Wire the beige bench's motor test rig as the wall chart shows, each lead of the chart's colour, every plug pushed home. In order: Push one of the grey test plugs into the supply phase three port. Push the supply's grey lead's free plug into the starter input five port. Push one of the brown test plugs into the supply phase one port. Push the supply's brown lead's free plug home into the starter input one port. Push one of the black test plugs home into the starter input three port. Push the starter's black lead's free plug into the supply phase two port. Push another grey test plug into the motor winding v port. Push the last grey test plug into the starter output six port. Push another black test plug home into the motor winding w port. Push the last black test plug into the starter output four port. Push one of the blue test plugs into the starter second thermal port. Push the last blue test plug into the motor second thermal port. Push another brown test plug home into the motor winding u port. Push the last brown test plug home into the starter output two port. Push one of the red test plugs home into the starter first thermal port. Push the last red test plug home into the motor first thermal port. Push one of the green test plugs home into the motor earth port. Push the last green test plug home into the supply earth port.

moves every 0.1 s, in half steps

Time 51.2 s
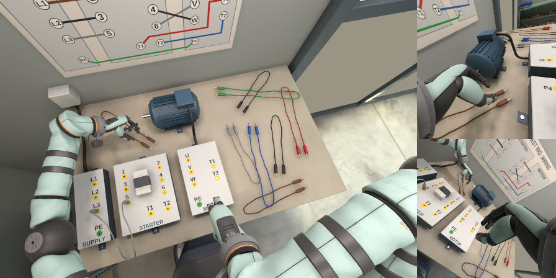C570 R511622245499600500474500596019t513524604i518555605m503555605e582563256 L443675313543587475450500413009t513476604i513445605m505464562e420632232

L503554497
L503542497
L503534497
L502518495
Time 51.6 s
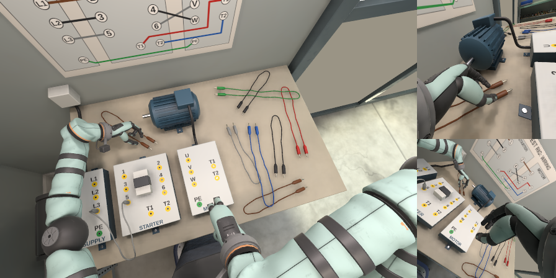C570 R511622245499600500474500596019t513524604i518555605m503555605e582563256 L443686313543587475450500414009t513476604i513445605m505464562e424637234

L500502496
hold
hold
hold
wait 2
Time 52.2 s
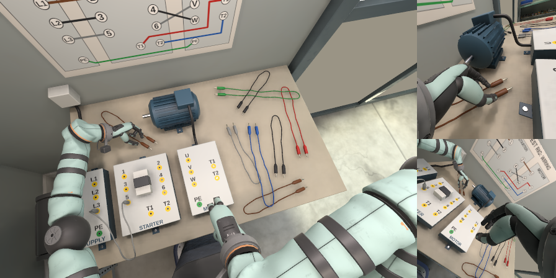C570 R511622245499600500474500596019t513524604i518555605m503555605e582563256 L443687313542587475450500413009t513476604i513445605m505464562e424637234

L502494495
hold
hold
hold
L508508493
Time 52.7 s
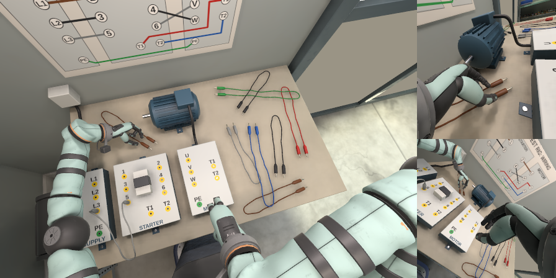C570 R511622245499600500474500596019t513524604i518555605m503555605e582563256 L443687313542587475450500413009t513476604i513445605m505464562e424637234

L513518490499500498500
L513518488
L511516489
L510512492500502500500
